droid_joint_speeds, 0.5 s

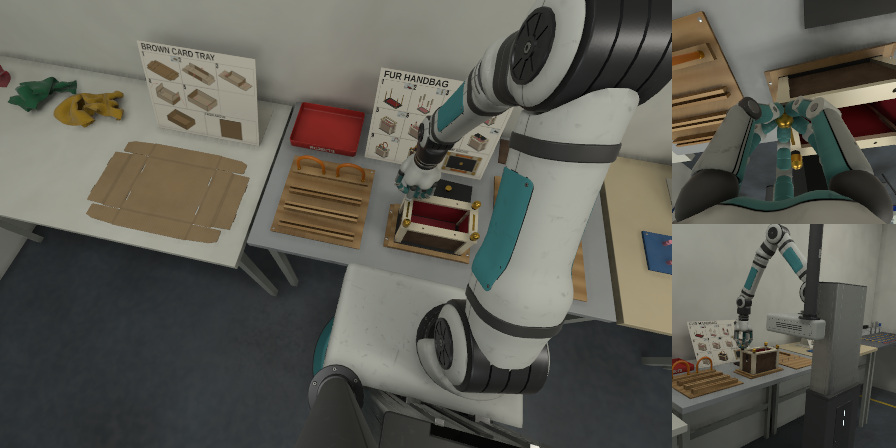R joints -12 33 122 1 24 167, 480 92 153, 0 0 -100, -91 -42 0, 15, tips 0 -14 146, 15 -5 146, 10 13 145, -9 13 146, -15 -5 146. Torso joints 874. Base. Camera 0 202 938, 38 9 -92, 24 -97 0

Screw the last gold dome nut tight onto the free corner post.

[0.00, 0.00, 0.00, 0.00, 0.00, 0.00, 0.85, 0.000, -0.029, 0.009, 0.036, -0.011, 0.013, 0.023, 0.027, 0.011, -0.022, 0.029, 0.013, -0.036, -0.011, 0.013, 0.000, 0.000, 0.000, 0.000]
